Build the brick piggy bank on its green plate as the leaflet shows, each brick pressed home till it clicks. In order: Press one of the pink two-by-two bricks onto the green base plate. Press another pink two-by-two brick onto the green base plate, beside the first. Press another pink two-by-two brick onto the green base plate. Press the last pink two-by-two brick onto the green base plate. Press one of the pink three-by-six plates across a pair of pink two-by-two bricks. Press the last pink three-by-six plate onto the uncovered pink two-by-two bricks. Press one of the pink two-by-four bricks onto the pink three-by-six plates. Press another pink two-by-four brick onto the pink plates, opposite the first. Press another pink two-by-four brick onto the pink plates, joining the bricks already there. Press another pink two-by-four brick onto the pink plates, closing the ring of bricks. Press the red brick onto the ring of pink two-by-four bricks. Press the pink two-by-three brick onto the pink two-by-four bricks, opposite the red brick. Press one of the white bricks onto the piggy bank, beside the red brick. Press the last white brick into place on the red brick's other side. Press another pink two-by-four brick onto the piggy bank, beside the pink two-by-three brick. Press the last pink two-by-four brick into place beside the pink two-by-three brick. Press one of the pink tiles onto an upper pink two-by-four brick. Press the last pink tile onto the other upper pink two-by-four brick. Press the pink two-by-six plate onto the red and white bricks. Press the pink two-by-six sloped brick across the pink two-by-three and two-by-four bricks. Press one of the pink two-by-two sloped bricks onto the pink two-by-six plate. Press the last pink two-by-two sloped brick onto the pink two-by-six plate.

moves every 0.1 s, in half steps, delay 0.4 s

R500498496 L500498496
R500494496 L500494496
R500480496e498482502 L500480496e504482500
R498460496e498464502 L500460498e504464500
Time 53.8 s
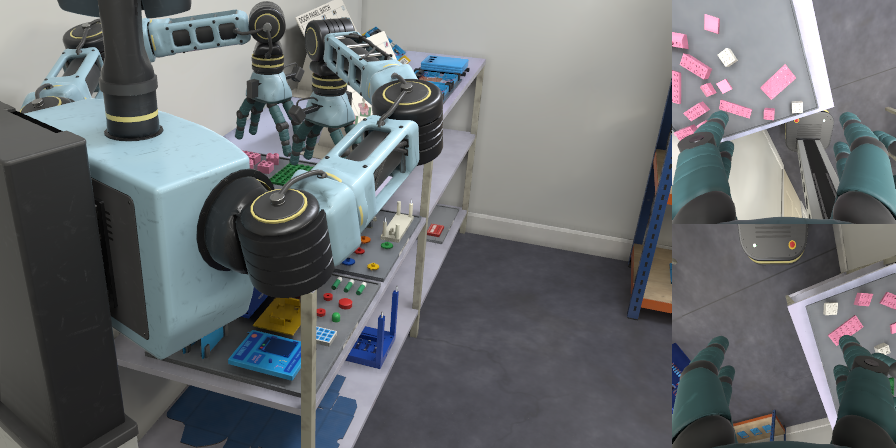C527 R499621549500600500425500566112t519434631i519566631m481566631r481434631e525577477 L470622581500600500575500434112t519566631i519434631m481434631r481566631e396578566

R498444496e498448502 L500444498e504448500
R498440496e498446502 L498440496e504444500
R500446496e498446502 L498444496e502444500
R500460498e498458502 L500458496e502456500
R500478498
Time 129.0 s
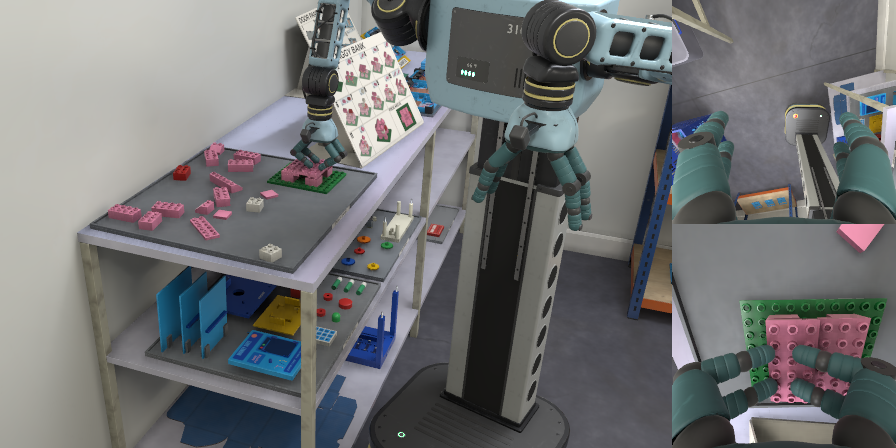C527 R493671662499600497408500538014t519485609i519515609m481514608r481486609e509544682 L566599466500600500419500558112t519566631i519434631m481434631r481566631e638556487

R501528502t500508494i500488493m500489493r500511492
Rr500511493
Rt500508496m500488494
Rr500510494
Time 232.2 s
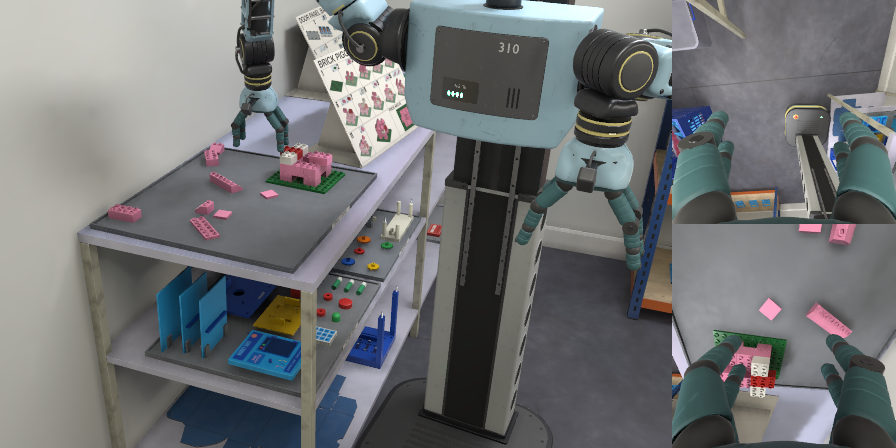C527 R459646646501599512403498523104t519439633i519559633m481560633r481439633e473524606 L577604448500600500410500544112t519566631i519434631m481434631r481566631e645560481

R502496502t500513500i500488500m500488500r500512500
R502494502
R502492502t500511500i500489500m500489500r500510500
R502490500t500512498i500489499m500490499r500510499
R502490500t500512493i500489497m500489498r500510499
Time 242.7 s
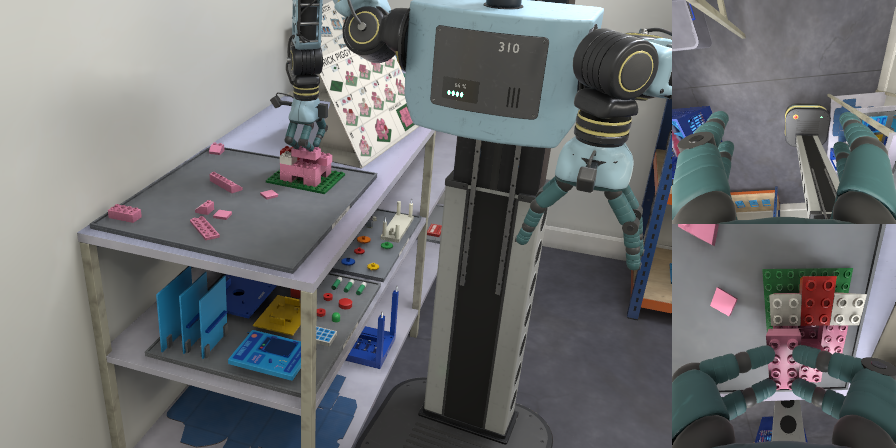C527 R485657656501600500540500592014t519485608i519515609m481515609r481485608e491528640 L577604448500600500410500544112t519566631i519434631m481434631r481566631e645560481

R500506502
R502504500
R502506500
R502512502
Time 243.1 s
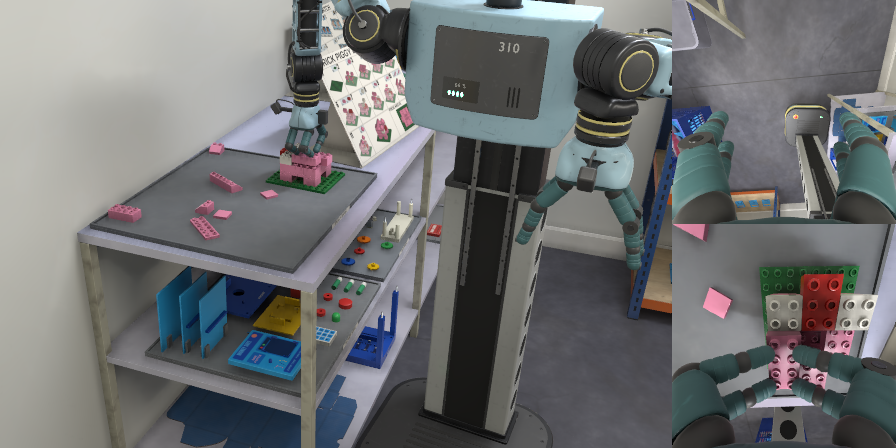C527 R485661657501600499540500592014t519485608i519515609m481515609r481485608e490532643 L577604448500600500410500544112t519566631i519434631m481434631r481566631e645560481

R502520502
R502528502t500507497i500489493r500512491
R500534502t500507496i500488492r500511492
R500530502
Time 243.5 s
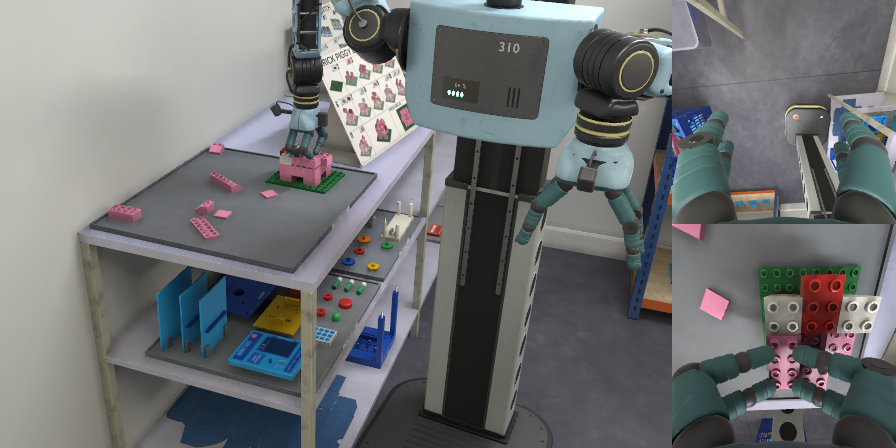C527 R485662657501600499540500592014t519485608i519515609m481515609r481485608e490532644 L577604448500600500410500544112t519566631i519434631m481434631r481566631e645560481

hold
hold
hold
R500514500t500506498i500491496m500492497r500509496
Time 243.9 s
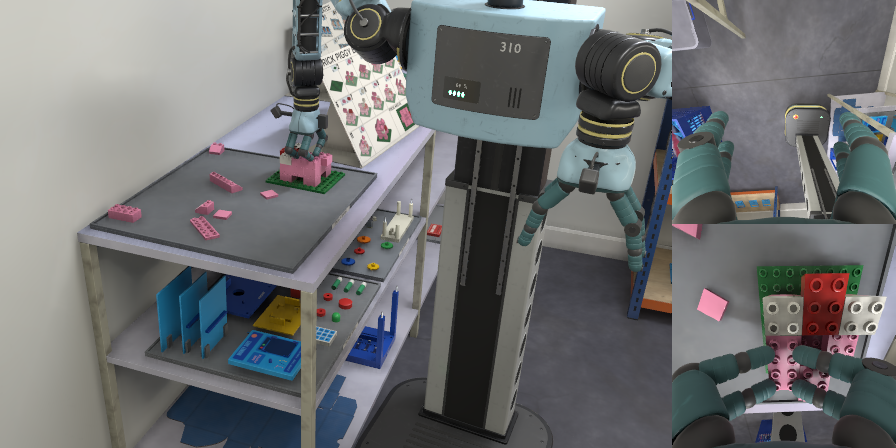C527 R485664657500600500540500592014t519484607i519515607m481515607r481484607e490534645 L578604447500600500410499544112t519566631i519434631m481434631r481566631e645560481

R500500500500500500500t500502499i500497499m500497499r500503499
R500486502t500501500i500499500m500499500r500501500
R502468502t500500499i500500499m500500499r500500499
R502430502t500500499i500500499
R506404499m500500499e486428409
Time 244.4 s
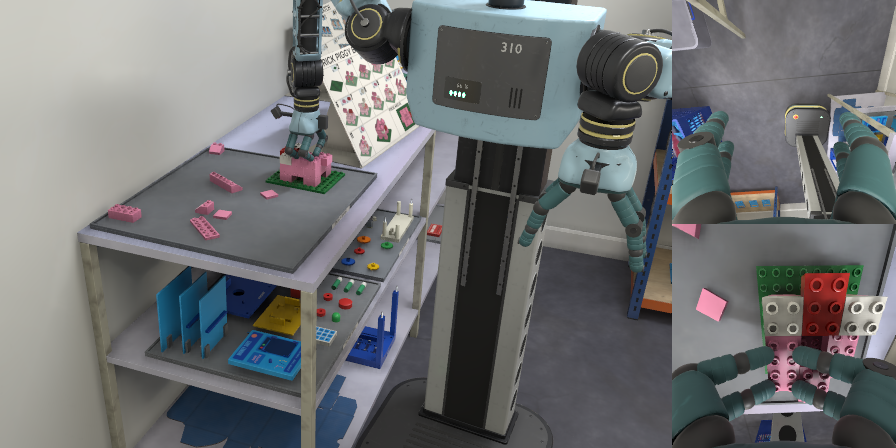C527 R485664657500600500540500592015t519484607i519515607m481515606r481484607e490534645 L578604447500600500410499544112t519566631i519434631m481434631r481566631e645560481

R504420499t500499501i500502501m500501501r500499501
R498456500t500499502i500502502m500502503r500499502
Ri500502502m500502503
R499498504t500499502m500502502r500499502
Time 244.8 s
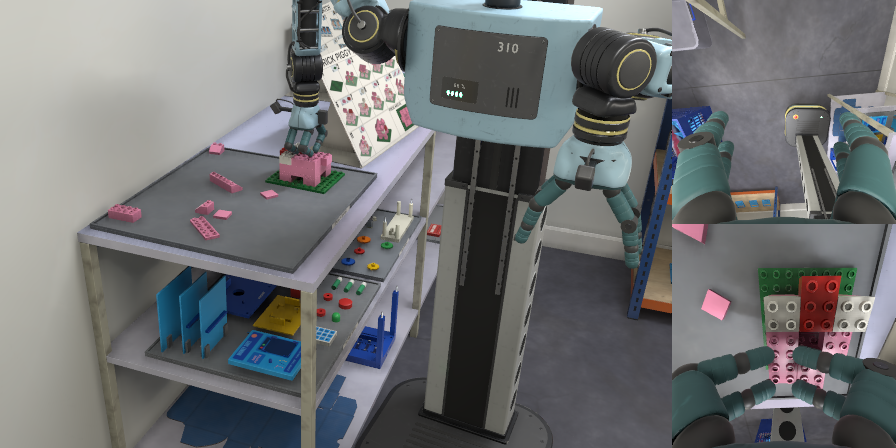C527 R485659657500600500540500592014t519484607i519515607m481515606r481484606e491529642 L577603448500600500410500544112t519566631i519434631m481434631r481566631e645560481

Rt500499501i500501501
Rr500499501 B501500500
B507501500
B519502501
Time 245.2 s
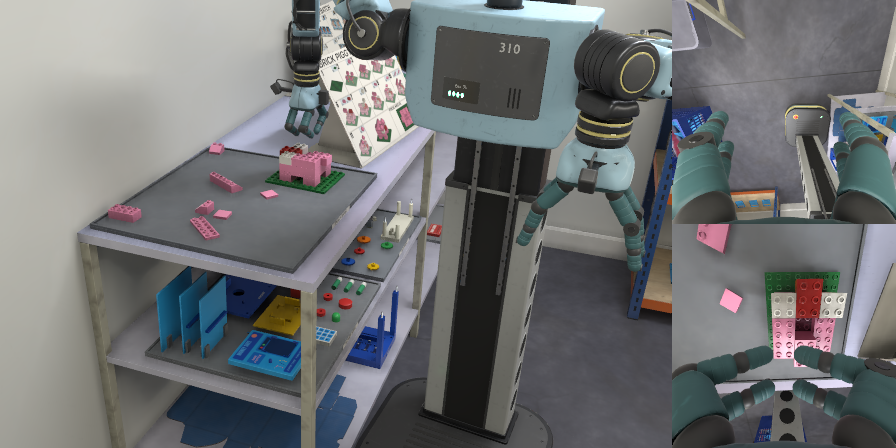C527 R485649657500600501540499592017t519483608i519517608m481516608r481483608e489522631 L577604448500600500410500544112t519566631i519434631m481434631r481566631e645560481

B532503501
B543504502
B550505502
B554506502
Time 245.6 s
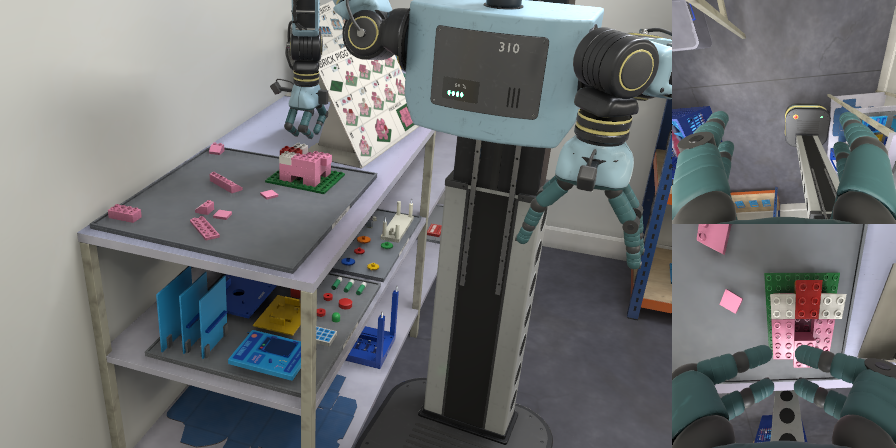C527 R485649657500600500540500592019t519482609i519517609m481517609r481482609e488522630 L577603448500600500410500544112t519566631i519434631m481434631r481566631e645560480

B552506502
B547505502
B537504501
B526502501
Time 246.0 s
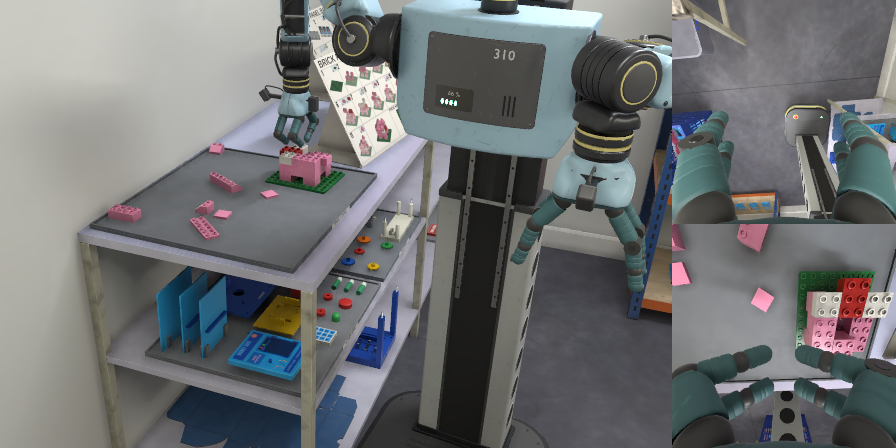C527 R479649641500600500539500592019t519482609i519517609m481517609r481482609e482522614 L572604432500600500410500544112t519566631i519434631m481434631r481566631e640560465

hold
hold
hold
hold
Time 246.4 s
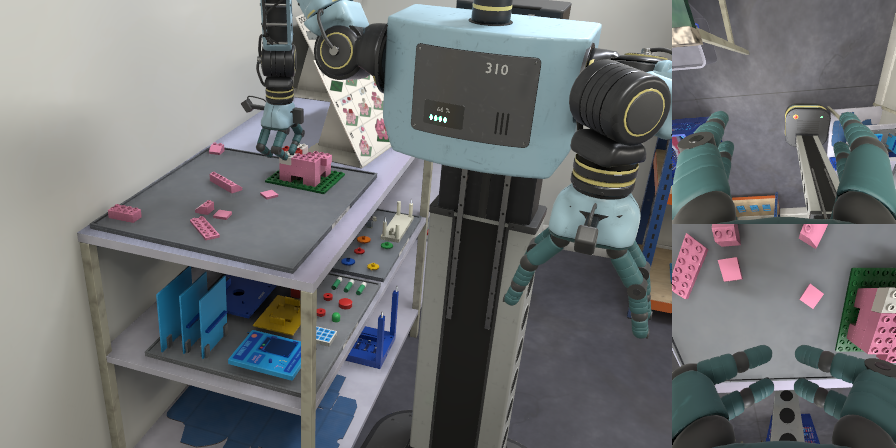C527 R472649621500600501539499592019t519482609i519517609m481517609r481482609e476522596 L566604412500600501410500543112t519566631i519434631m481434631r481566631e634560447

hold
hold
hold
hold
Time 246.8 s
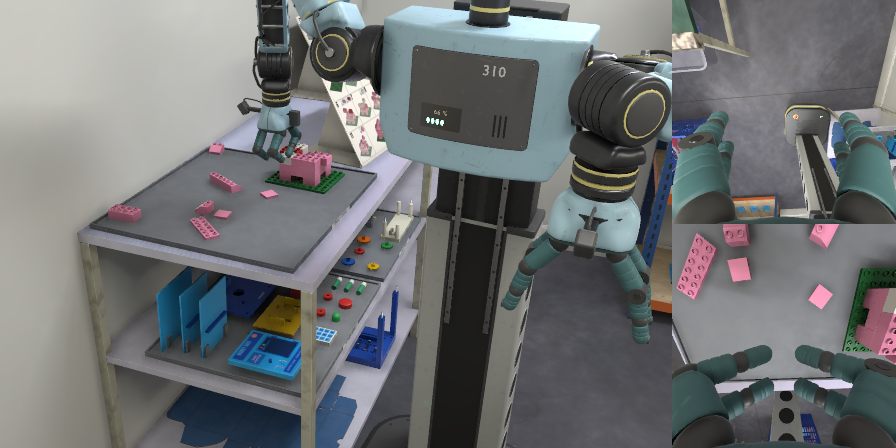C527 R471649619500600500539500592019t519482609i519517609m481517609r481482609e475522593 L565603411500600500410500543112t519566631i519434631m481434631r481566631e633560445

hold
hold
hold
hold
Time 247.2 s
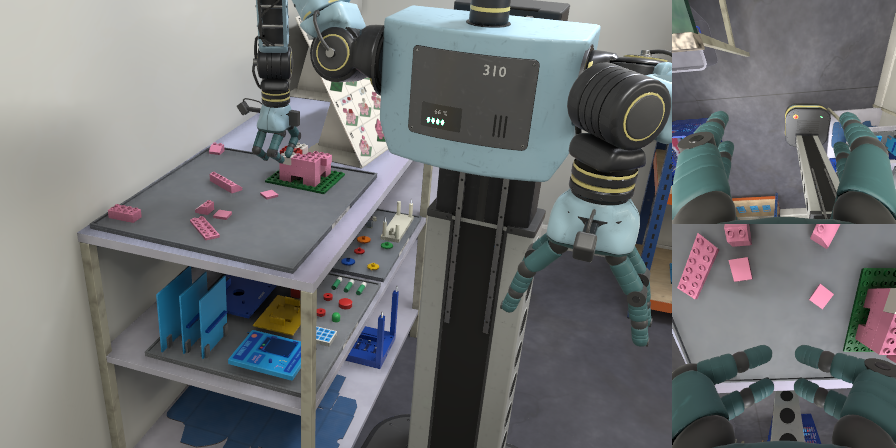C527 R471649618500600500539500592019t519482609i519517609m481517609r481482609e475522593 L565604410500600500410500543112t519566631i519434631m481434631r481566631e633560445

R492490499500510500500
R482482499500522500500
R461482496500544500500
R440486493500564500500
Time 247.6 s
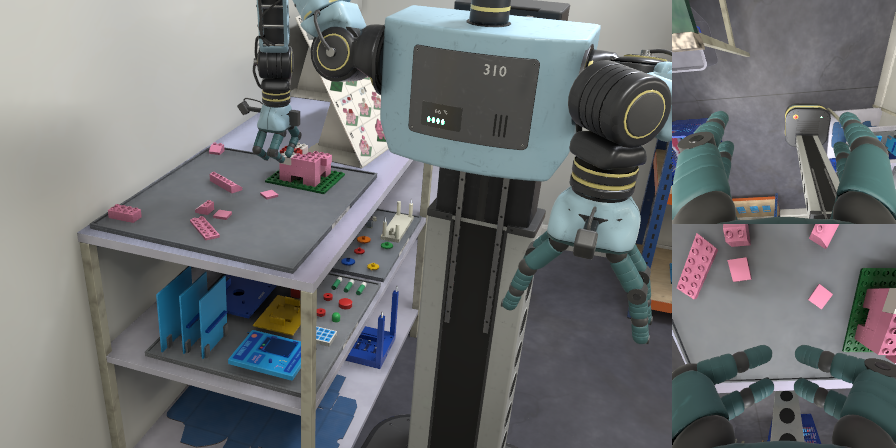C527 R471649619500600500539500592019t519482609i519517609m481517609r481482609e475522593 L565604411500600500410500543112t519566631i519434631m481434631r481566631e633560445

R419494491500586500500
R407498489500600502500e421532426
R399500488500610502500
R396500486498612502500
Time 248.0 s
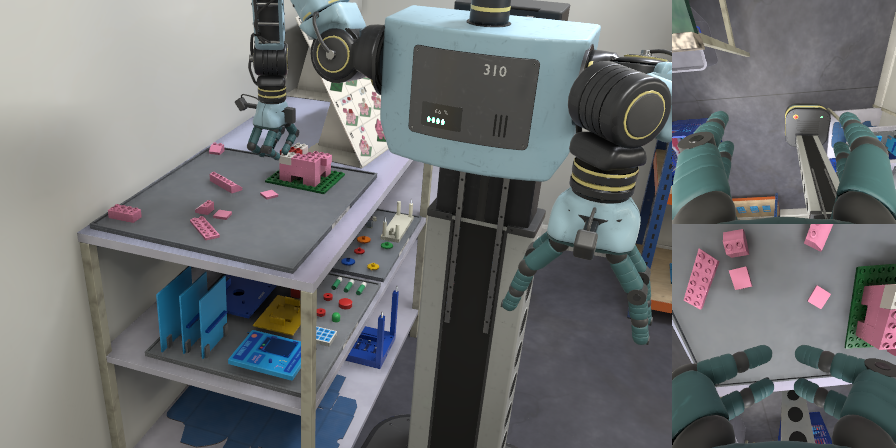C527 R468647618500600500549499587019t519482609i519517609m481517609r481482609e472522589 L565604411500600500410500543112t519566631i519434631m481434631r481566631e633560445

R396500486498612502500
R398500486498612502500
R398498486500612502500
R396498486500612502500
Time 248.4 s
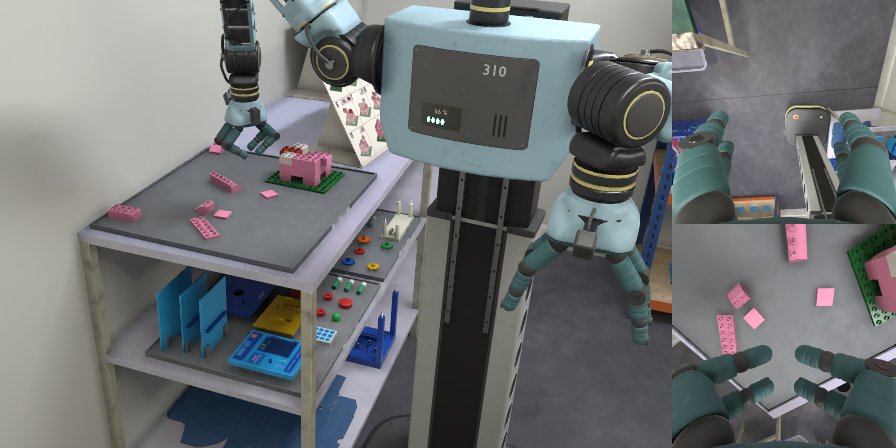C527 R450646616501600501591499541019t519482609i519517609m481517609r481482609e456528573 L565604411500600500410500543112t519566631i519434631m481434631r481566631e633560445

R396498486500612502500e466552455
R396502486500612502500e468556463
R397510488500612502500e469560473
R399522488500612502500e473558494
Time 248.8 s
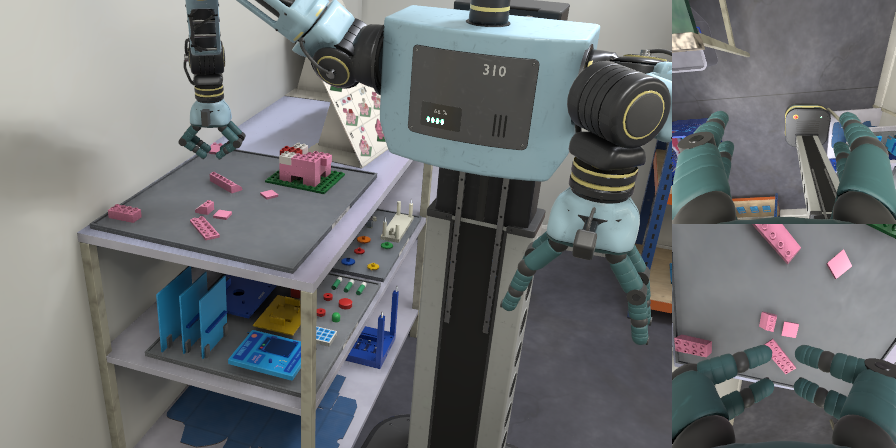C527 R435646614501600500599499484019t519482609i519517609m481517609r481482609e449534565 L565604411500600500410500543112t519566631i519434631m481434631r481566631e633560445

R399542488501612504500e477558518
R399560488501612504500e480558542
R403572487501608504500e483562559
R409576490500600502500e487570571
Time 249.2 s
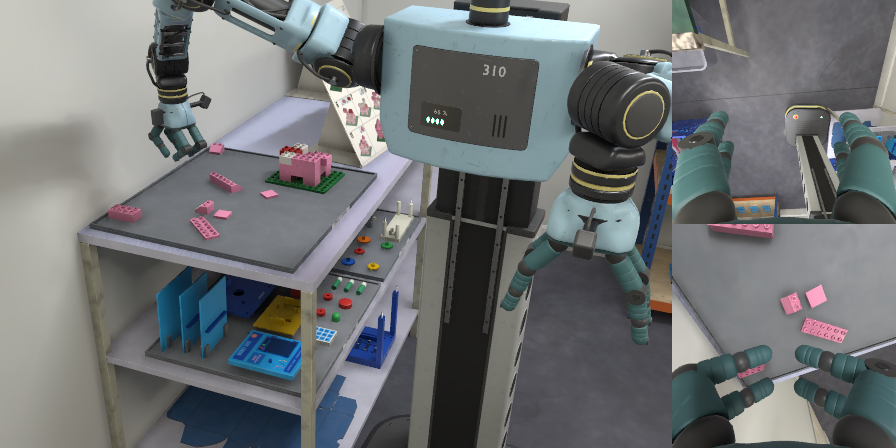C527 R416647611501600500568499426019t519482609i519517609m481517609r481482609e443544558 L565604411500600500410500543112t519566631i519434631m481434631r481566631e633560445

R426578492501580504500e493570570
R446572494501560504500e498566565
R469558497501536504500e503550546
R486538500e503534534
